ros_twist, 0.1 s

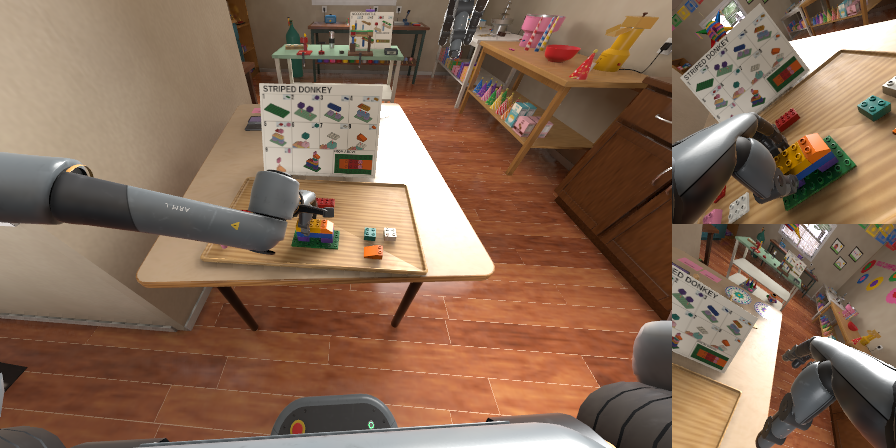R 644 -242 1152, 0 0 -100, 95 -30 0, 96, tips 17 -13 122, 29 106 123, 6 107 125, -18 107 121. L 534 50 796, 3 -2 -100, -99 13 -4, 32, tips 16 -23 123, 26 -71 124, 6 -71 124, -14 -43 57. Base. Camera 130 -4 1224, 68 -3 -73, -5 -100 0

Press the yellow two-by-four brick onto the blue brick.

right_twist: {linear: {x: 0.000, y: 0.000, z: 0.000}, angular: {x: 0.00, y: 0.00, z: 0.00}}
right_gripper: {position: 0.096}
right_thumb: {thumb_x: 0.000, thumb_y: 0.000, thumb_z: 0.000}
right_index: {index_x: 0.000, index_y: 0.000, index_z: 0.000}
right_middle: {middle_x: 0.000, middle_y: 0.000, middle_z: 0.000}
right_ring: {ring_x: 0.000, ring_y: 0.000, ring_z: 0.000}
left_twist: {linear: {x: 0.000, y: 0.000, z: 0.000}, angular: {x: 0.00, y: 0.00, z: 0.00}}
left_gripper: {position: 0.038}
left_thumb: {thumb_x: 0.000, thumb_y: 0.000, thumb_z: 0.000}
left_index: {index_x: 0.000, index_y: 0.000, index_z: 0.000}
left_middle: {middle_x: 0.000, middle_y: 0.000, middle_z: 0.000}
left_ring: {ring_x: 0.000, ring_y: 0.005, ring_z: 0.015}
cmd_vel: {linear: {x: 0.000, y: 0.000}, angular: {z: 0.00}}
